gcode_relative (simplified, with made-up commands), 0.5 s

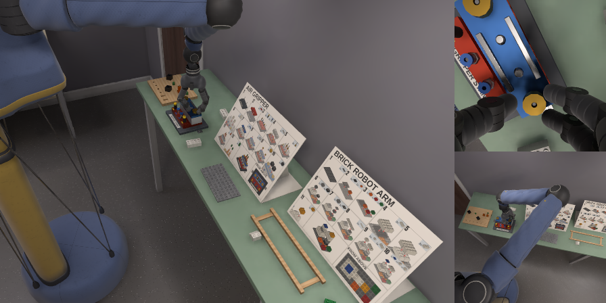R 643 -290 101, 0 0 -100, 67 -74 0, 27, tips 0 -26 176, 15 24 178, -15 24 178. Base. Camera -207 -1364 1004, 54 54 -65, 73 -69 4

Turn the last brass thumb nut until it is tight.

G91 G1 X-0.4 Y-0.3 Z-0.6 A0.0 B0.0 C2.8 S20.2
M100 (thumb) 0.0 4.1 0.0
M100 (index) 0.0 -4.2 0.6
M100 (middle) 0.0 -3.9 0.1
